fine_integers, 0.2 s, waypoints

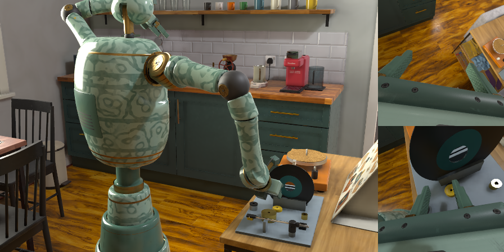R 267 -540 78, 73 27 -63, 31 -95 -5, 45. L 410 319 582, 66 -16 -73, -24 -97 0, 110. Base. Camera -807 -1450 724, 59 76 -28, 79 -62 -1
26734,-54034,7840,-26548,-3885,-12580,4480,41039,31948,58207,28293,-3446,11091,11000,0,0,0

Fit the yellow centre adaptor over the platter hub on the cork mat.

27690,-56087,6766,-27057,-5543,-11639,4393,41049,31966,58200,28280,-3442,11142,11000,-1,48,-3
